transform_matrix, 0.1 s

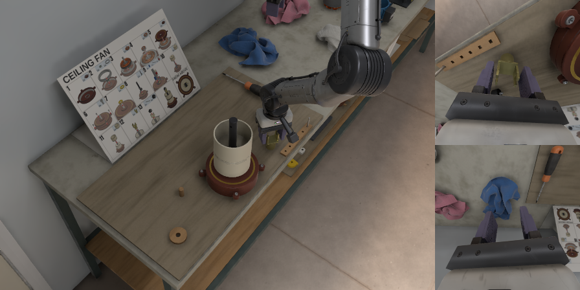R 60 -56 248, 0 0 -100, 67 74 0, 45. L 198 308 63, 0 1 -100, 100 -4 0, 48. Base. Camera 615 1105 1105, -19 -60 -78, -96 30 0
right matrix: -0.740 0.672 0.005 0.060 0.672 0.740 -0.001 -0.056 -0.004 0.003 -1.000 0.248; gripper: 0.045
left matrix: 0.038 0.999 -0.003 0.198 0.999 -0.038 0.006 0.308 0.006 -0.003 -1.000 0.063; gripper: 0.048
base: 0.000 0.000 0.000

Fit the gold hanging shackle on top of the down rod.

left matrix: 0.038 0.999 -0.003 0.198 0.999 -0.038 0.006 0.308 0.006 -0.003 -1.000 0.064; gripper: 0.009
